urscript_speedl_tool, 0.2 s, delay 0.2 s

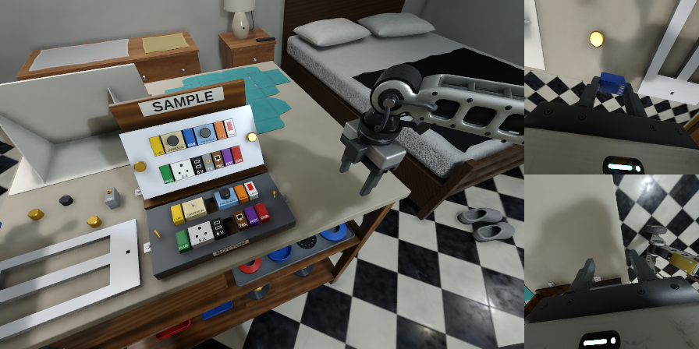R 205 389 335, 0 100 1, 40 0 -92, 62. L -600 442 249, 0 100 1, 39 0 -92, 43. Base. Head -8 48. Camera 506, 0 75 66, 100 0 0

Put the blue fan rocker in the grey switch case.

speedl(in_tool([0.000, 0.000, 0.000, 0.00, 0.00, 0.00]), a=5) # right
rq_move(112) # right
speedl(in_tool([0.230, 0.056, -0.045, 0.00, 0.00, 0.00]), a=5) # left
rq_move(179) # left
set_base([0.000, 0.000, 0.00])
set_head([0.00, 0.00])
